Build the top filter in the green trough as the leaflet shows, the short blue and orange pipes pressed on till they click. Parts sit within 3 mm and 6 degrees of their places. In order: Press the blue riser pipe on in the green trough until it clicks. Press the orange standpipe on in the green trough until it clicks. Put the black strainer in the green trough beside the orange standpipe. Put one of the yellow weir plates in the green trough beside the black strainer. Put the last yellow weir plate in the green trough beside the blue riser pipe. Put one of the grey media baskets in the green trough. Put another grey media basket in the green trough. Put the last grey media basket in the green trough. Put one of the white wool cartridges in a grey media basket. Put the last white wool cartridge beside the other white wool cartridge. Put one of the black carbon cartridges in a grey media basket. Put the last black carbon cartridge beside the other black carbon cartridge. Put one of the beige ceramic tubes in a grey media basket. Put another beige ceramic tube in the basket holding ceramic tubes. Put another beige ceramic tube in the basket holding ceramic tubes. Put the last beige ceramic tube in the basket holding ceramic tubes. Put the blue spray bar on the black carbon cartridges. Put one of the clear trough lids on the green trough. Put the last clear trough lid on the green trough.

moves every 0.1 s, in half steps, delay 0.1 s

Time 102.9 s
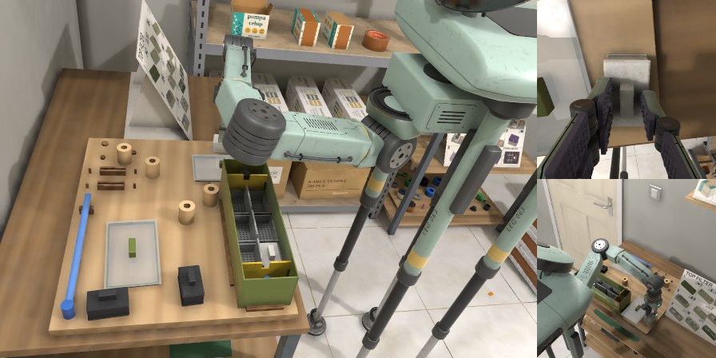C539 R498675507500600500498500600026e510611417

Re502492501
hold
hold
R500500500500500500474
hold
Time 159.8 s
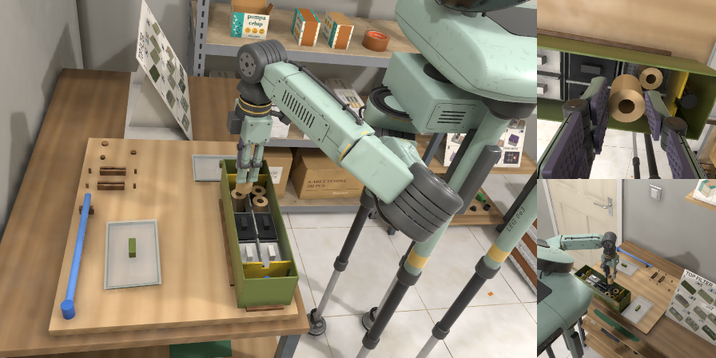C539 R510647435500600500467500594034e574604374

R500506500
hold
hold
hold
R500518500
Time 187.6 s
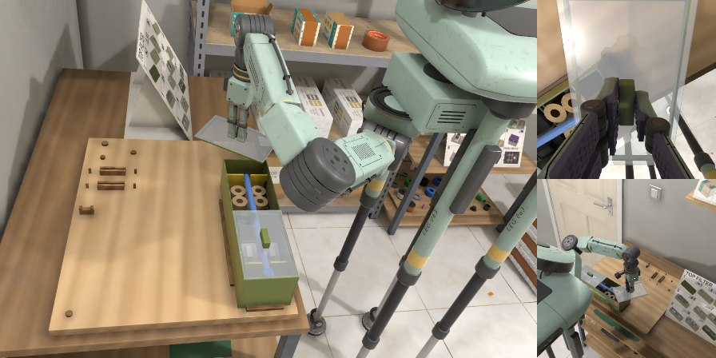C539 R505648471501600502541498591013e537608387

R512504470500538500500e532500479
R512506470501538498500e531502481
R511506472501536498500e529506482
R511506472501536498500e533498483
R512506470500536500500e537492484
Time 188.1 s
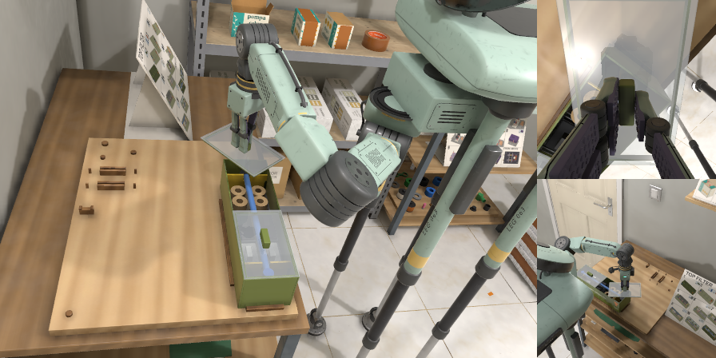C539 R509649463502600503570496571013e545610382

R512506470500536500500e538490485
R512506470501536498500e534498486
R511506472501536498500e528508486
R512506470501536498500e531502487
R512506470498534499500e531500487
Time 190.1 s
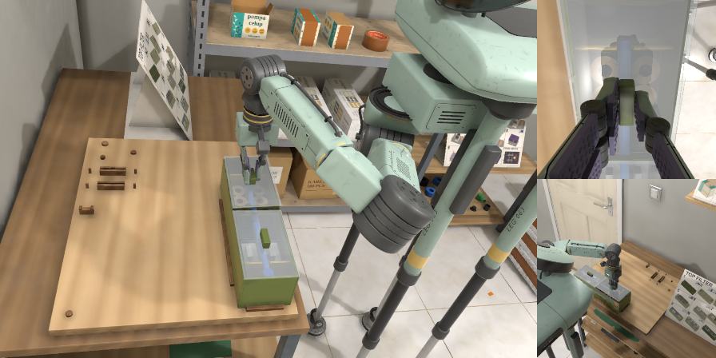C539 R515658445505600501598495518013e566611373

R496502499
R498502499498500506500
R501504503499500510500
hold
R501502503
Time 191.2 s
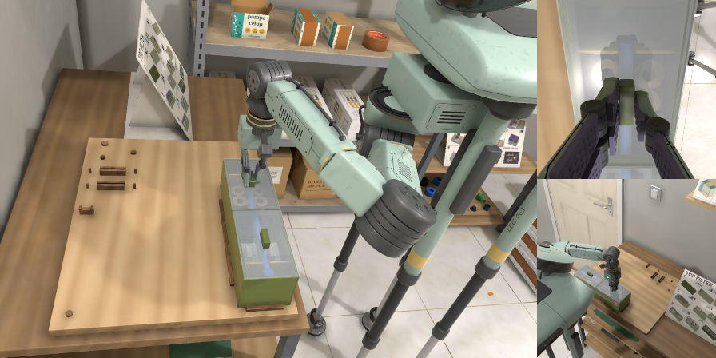C539 R515660446500600500598500518013e567613373

hold
hold
hold
R500500500
hold
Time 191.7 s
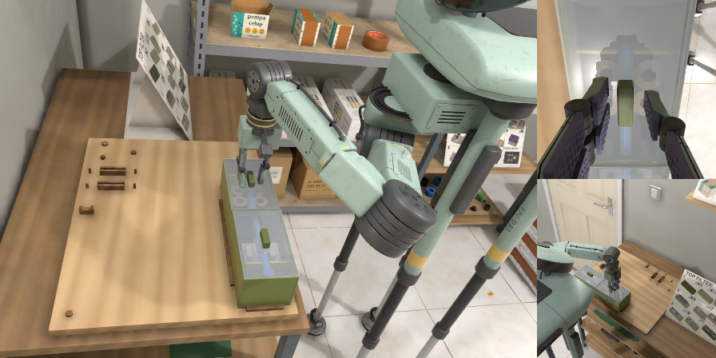C539 R515660446500600500598500518037e567613373

hold
hold
R500488500
R500466500e503478505
R500442500e501466509
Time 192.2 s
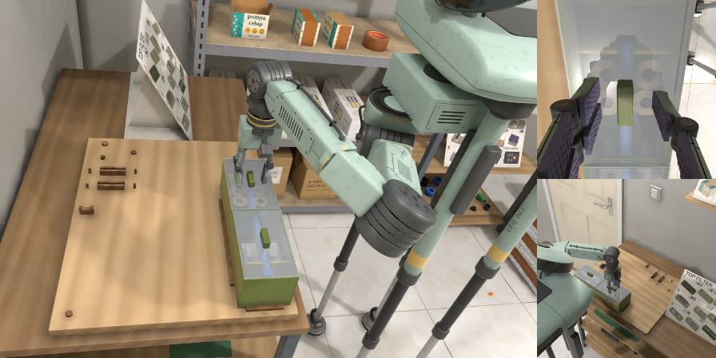C539 R515660446500600500598500518048e567612373

R500422500e501462511
R499416502e498462512
R499416502e498462514
R500432500e498468512
R500454500
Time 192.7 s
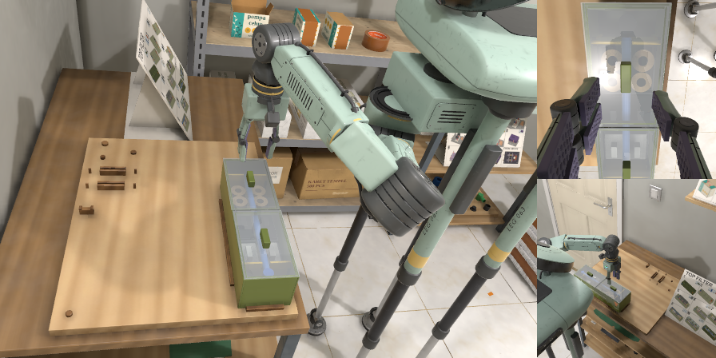C539 R515640446500600500598500518048e567602376

R500474500
hold
R500498500
hold
hold
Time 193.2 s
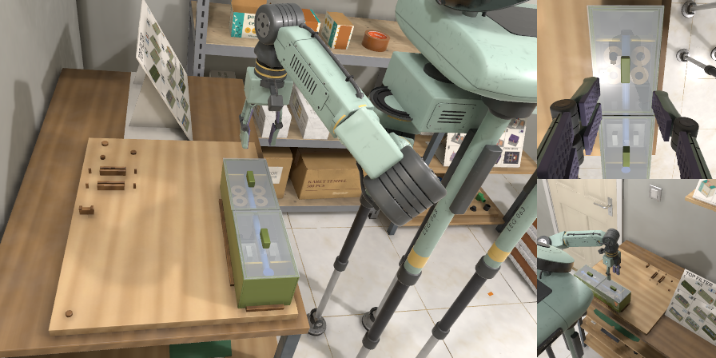C539 R515633446500600500598500518048e567599377

hold
hold
hold
hold
hold
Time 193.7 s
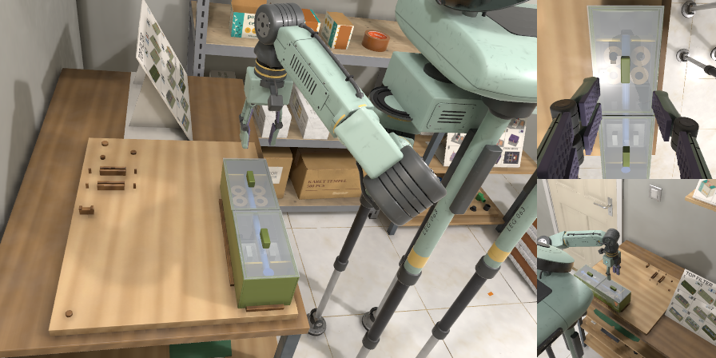C539 R515633446500600500598500518048e567599377

hold
hold
hold
hold
hold
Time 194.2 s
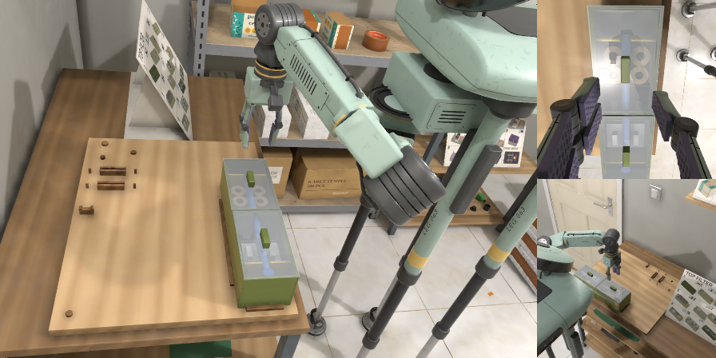C539 R515633446500600500598500518048e567599377

done
